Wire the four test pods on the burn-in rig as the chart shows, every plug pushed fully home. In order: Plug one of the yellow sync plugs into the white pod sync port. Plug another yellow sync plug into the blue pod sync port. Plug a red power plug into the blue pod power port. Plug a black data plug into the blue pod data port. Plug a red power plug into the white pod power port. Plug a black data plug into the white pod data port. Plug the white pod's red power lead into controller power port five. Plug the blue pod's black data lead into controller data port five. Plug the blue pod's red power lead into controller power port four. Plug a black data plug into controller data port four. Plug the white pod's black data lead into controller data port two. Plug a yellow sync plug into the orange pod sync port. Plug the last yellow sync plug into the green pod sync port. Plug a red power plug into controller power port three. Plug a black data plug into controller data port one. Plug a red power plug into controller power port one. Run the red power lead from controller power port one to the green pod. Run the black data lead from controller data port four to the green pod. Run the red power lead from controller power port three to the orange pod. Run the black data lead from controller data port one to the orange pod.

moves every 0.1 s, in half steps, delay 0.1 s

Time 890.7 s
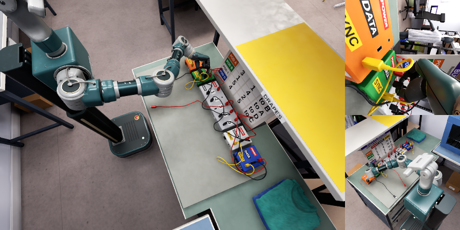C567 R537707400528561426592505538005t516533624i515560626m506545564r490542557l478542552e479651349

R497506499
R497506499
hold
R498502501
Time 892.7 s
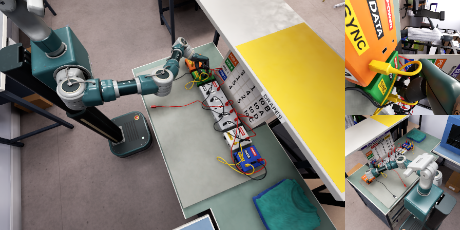C567 R537709400527560425593503536002t515535624i515561626m506545563r490543556l478542551e478652351

R493512495t505528487i506468484
R493514495t505532485i507465482
R492516493t506532484i508464481
R492518493
R492518493
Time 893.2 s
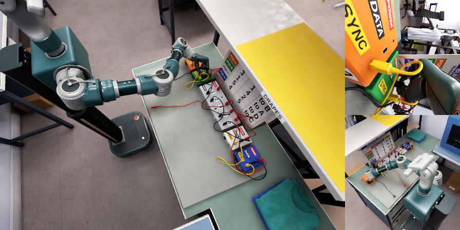C567 R537709400527560425593503536002t515536623i515561626m506545563r490543556l478542551e478652351

R492520493
hold
Rt505531485
hold
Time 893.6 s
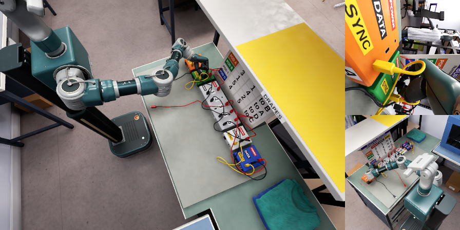C567 R536711400527560425593503536002t514537623i515562626m506545563r490543556l478542551e478653351

hold
R496502497t503516494i504480493
R498498501t501500500i500499500
R498498501t500499500i500501500
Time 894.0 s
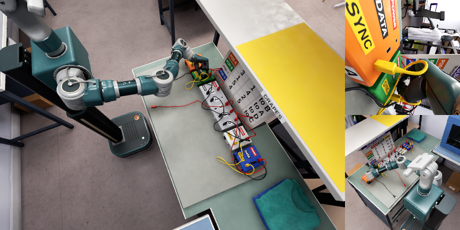C567 R536711400527560425593503536002t514536623i515562626m506545563r490543556l478542551e478653351

Rt500499500i499501500
Rt500499499i500501499
Rt500498499i500502499
Rt500495500i499503499m500499504r500498503l500499503
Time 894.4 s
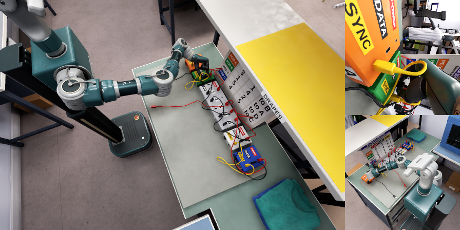C567 R536710400526560425593504536006t514534623i515564626m506545563r490543556l478542551e478652351

Rt501495501i500502499r500499503
Ri500499500m500498505r500498506l501498506
Rt501497501m500500506r500499504l500499504
Rt501497501r500500504l500500503
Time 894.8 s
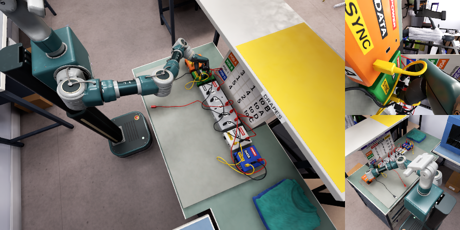C567 R537710400526560425593504536010t514530623i515567625m507543567r490542560l478540554e478652351

R497498499t501497502m500501504r500500502l500500502
Rr500500502
R496494505t500497501m500500502r500500502
R493488513r500500502l501500501
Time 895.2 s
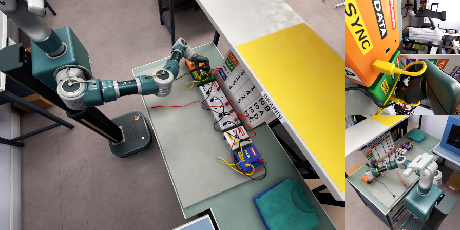C567 R537710400526560425593504536010t515530625i515565626m507543572r490541564l478539558e478652351

R486478521r500499501
R481470524504498503500r500499501
R474462512512492505500t500501500
R467452490518486508500
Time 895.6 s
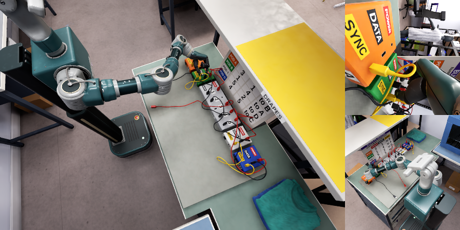C567 R535707403526561425593505537012t515527625i515565626m507543574r490540566l479539559e478651353

R458444461526478513500e530468388
R451444440532474517500e523468351
R448450426537472521500
R447460424537470526500
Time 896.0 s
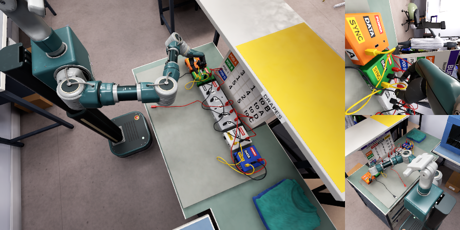C567 R527697398530575441586505550011t515528625i515565626m507543574r490540566l479539559e483645331

R447474424536468528500
R445486425532468530500
R448496426532470533500
R449498428532470533500
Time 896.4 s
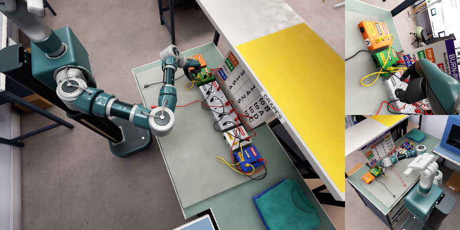C567 R517692383524592468572505569011t515528625i515565626m507543574r490540566l479539559e478644298

R451502427530468534500e428484377
R450504425528468535500
R451506427526470538500
R453510430522470540500
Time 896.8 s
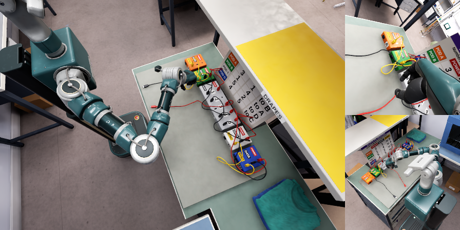C567 R506692368505599491554504584011t515528625i515565626m507543574r490540566l479539559e465641273

R455512431520468541500
R457516430520468541500
R457520430519468542500
R456526433516470541500
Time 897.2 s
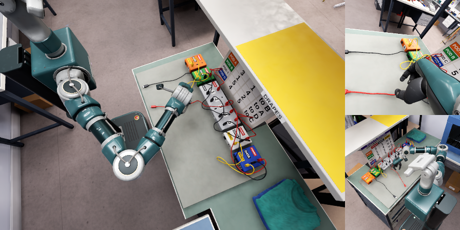C567 R496695354477597504533504594011t515528625i515565626m507543574r490540566l479539559e454640262

R457534437511470542500
R458540441509470541500
R463540445507472537500
R466538450505476534500
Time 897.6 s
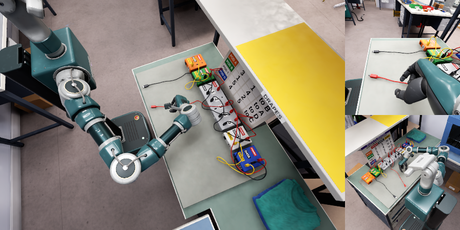C567 R486701341450586505512501599011t515528625i515565626m507543574r490540566l479539559e451643261

R473528462502482524500
R481518478500488516500
R491508491499494507500
hold
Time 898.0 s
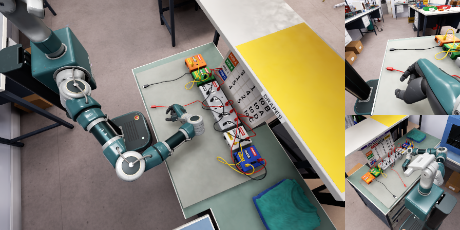C567 R481707332434575499498500600011t515528625i515565626m507543574r490540566l479539559e453646263

hold
hold
B500504500
B500516500
B500533500
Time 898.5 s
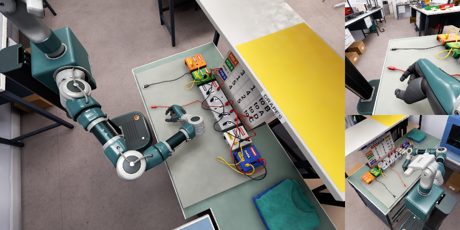C567 R480707332433575499498500600011t515528625i515565626m507543574r490540566l479539559e453647263

B501547500
B501552500
B501547500
B500533499
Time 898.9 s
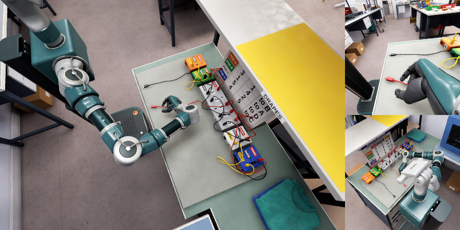C567 R474707348434575498498500600011t515528625i515565626m507543574r490540566l479539559e448647279

R499502489501500502500
R500502491
hold
hold
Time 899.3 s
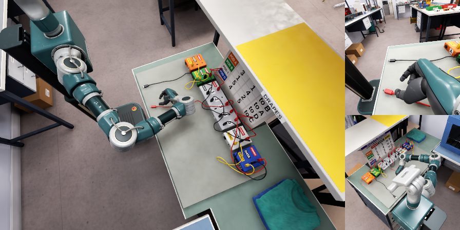C567 R471707356433574498498500600011t515528625i515565626m507543574r490540566l479539559e444647287

hold
hold
hold
hold
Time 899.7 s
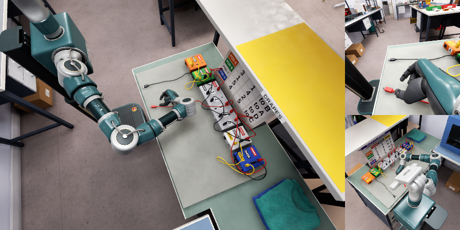C567 R472707355433574498498500600011t515528625i515565626m507543574r490540566l479539559e445647287

hold
R492504502
R485512501
R478522501
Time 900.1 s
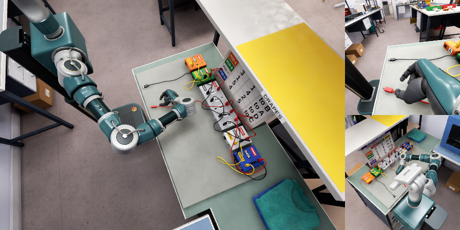C567 R471708355433574499498500600011t515528625i515565626m507543574r490540566l479539559e445647287

R470530500
R466536500
R463538500
R468534499
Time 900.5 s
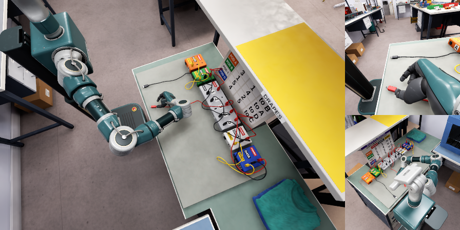C567 R466714355433574498497500600011t515528625i515565626m507543574r490540566l479539559e443648285

R475530500
R482524501
R489520501
R492514502
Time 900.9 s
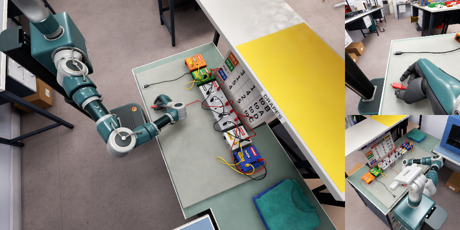C567 R461720355433574498498500600011t515528625i515565626m507543574r490540566l479539559e441649284

R495508503
R494506501t499500499
Rt498505499i500497500
Rt498506500i500495500
hold
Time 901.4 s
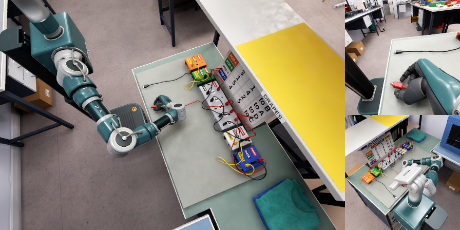C567 R461722355433574498497500600011t516527625i515565626m507543574r490540566l479539559e441650285

Rt499506500i501494500
Rt499508499i501492499
Rt499508499i501492499
Rt498508499i500494500
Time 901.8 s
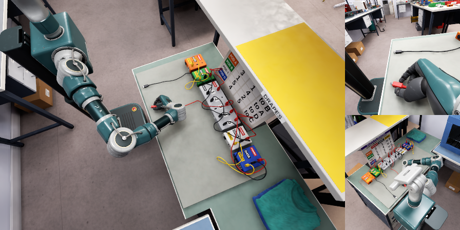C567 R461722355433574498497500600004t517532625i516559626m507543574r490540566l479539559e441650285

Rt498508497i501494498r500500499
Rt499514495i502489495m500500497r500500497l500500498
Rt500520493i503485493
Rt499519493i502486494m500500497r500500497l501500497
